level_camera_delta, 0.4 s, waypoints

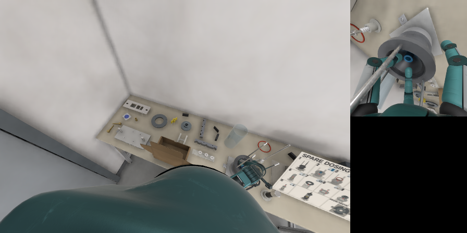R 411 818 197, 13 94 32, -98 17 -11, 73, tips 0 -25 153, 73 42 152, -22 12 153. Base. Head 21 55. Camera 1695, 0 82 57, 100 0 0

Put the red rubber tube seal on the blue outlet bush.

R500339500500499499499t500500500i499500500m500500500
